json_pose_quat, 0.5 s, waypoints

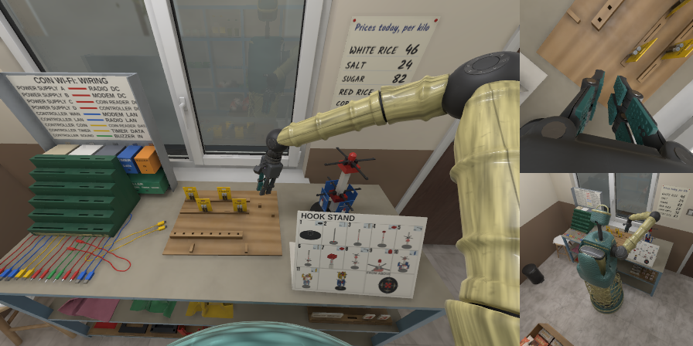R 726 -9 204, -6 20 -98, 90 44 4, 18. Base. Camera 136 1 772, 77 1 -63, 1 -100 0
{"arm": {"position": [0.726, -0.009, 0.204], "rotation": [0.077, -0.524, -0.845, -0.069], "gripper": 0.018}, "base": [0.000, 0.000, 0.000]}

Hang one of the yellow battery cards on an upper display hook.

{"arm": {"position": [0.749, 0.071, 0.180], "rotation": [0.158, -0.670, -0.702, -0.181]}}
